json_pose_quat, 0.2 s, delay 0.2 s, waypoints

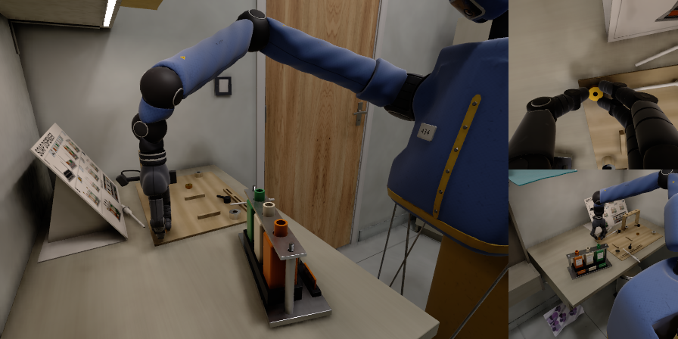R 882 -66 35, 1 0 -100, 9 -100 0, 14, tips 0 -18 175, 15 18 177, -15 18 177. Base. Camera 752 592 401, -17 -93 -31, -98 18 0
{"arm": {"position": [0.882, -0.066, 0.035], "rotation": [0.001, -0.999, -0.045, -0.006], "gripper": 0.014, "thumb": [0.000, -0.018, 0.175], "index": [0.015, 0.018, 0.177], "middle": [-0.015, 0.018, 0.177]}, "base": [0.000, 0.000, 0.000]}

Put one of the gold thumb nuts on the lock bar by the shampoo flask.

{"arm": {"position": [0.848, -0.029, 0.075], "rotation": [0.003, -0.996, -0.086, -0.006], "gripper": 0.000, "thumb": [0.000, -0.008, 0.172], "index": [0.015, 0.010, 0.175], "middle": [-0.015, 0.011, 0.174]}, "base": [0.000, 0.000, -0.001]}
